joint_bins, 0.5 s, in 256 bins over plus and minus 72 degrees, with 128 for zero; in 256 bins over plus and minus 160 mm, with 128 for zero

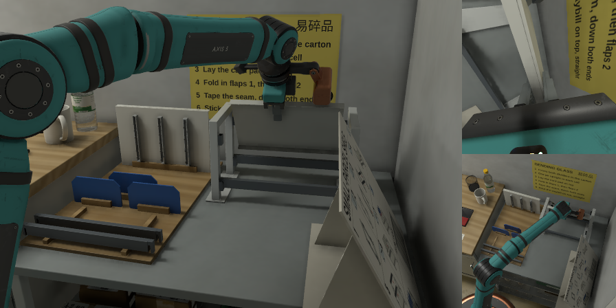R joints 2 14 81 17 57 55, 913 29 207, 48 24 -85, 75 39 53, 15. Base. Camera 33 -552 509, 71 60 -36, 64 -77 -2

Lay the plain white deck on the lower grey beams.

131 123 146 149 104 109 1 128 128 128
